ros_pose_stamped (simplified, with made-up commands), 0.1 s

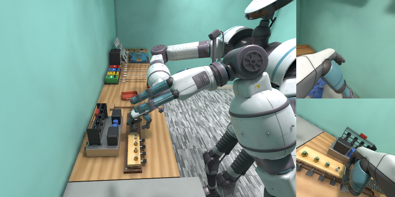R 648 -41 99, 0 0 -100, 97 -23 0, 14, tips 24 34 133, 26 83 135, 9 54 93. L 660 298 506, 60 -57 -56, -71 -70 -5, 119, tips 21 14 152, 30 -130 154, 6 -130 154. Base. Camera 764 724 738, -18 -85 -49, -98 19 3
right_pose: {position: {x: 0.6479, y: -0.0410, z: 0.0990}, orientation: {x: -0.784, y: -0.621, z: 0.001, w: 0.001}}
right_gripper: {position: 0.0141}
right_thumb: {thumb_x: 0.0242, thumb_y: 0.0338, thumb_z: 0.1333}
right_index: {index_x: 0.0258, index_y: 0.0827, index_z: 0.1351}
right_middle: {middle_x: 0.0087, middle_y: 0.0540, middle_z: 0.0932}
left_pose: {position: {x: 0.6601, y: 0.2978, z: 0.5064}, orientation: {x: 0.812, y: -0.350, z: 0.440, w: 0.161}}
left_gripper: {position: 0.1190}
left_thumb: {thumb_x: 0.0214, thumb_y: 0.0135, thumb_z: 0.1519}
left_index: {index_x: 0.0299, index_y: -0.1296, index_z: 0.1536}
left_middle: {middle_x: 0.0058, middle_y: -0.1301, middle_z: 0.1545}
base: {forward: 0.0000, left: 0.0000, turn_left: 0.000}

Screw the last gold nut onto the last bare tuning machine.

right_pose: {position: {x: 0.6267, y: -0.0893, z: 0.1000}, orientation: {x: -0.805, y: -0.593, z: 0.005, w: 0.001}}
right_gripper: {position: 0.0144}
right_thumb: {thumb_x: 0.0246, thumb_y: 0.0344, thumb_z: 0.1332}
right_index: {index_x: 0.0258, index_y: 0.0828, index_z: 0.1350}
right_middle: {middle_x: 0.0087, middle_y: 0.0538, middle_z: 0.0932}
left_pose: {position: {x: 0.6596, y: 0.2977, z: 0.5071}, orientation: {x: 0.812, y: -0.349, z: 0.440, w: 0.160}}
base: {forward: 0.0001, left: 0.0000, turn_left: 0.000}
